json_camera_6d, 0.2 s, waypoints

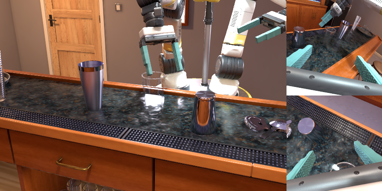R 71 -86 1021, 20 97 -10, -92 16 -35, 100. L 409 -236 1178, -90 42 -9, -30 -47 83, 110. Camera 484, -1 -93 -37
{"right": {"position": [0.071, -0.086, 1.021], "rotation": [0.330, -0.160, -0.930, -0.922, 0.157, -0.354], "gripper": 0.100}, "left": {"position": [0.409, -0.236, 1.178], "rotation": [-0.306, -0.780, -0.546, -0.299, -0.465, 0.833], "gripper": 0.110}}

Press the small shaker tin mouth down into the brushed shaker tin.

{"right": {"position": [0.119, -0.073, 1.005], "rotation": [0.391, -0.182, -0.902, -0.889, 0.180, -0.421], "gripper": 0.100}, "left": {"position": [0.409, -0.236, 1.178], "rotation": [-0.306, -0.781, -0.545, -0.299, -0.464, 0.834], "gripper": 0.110}}
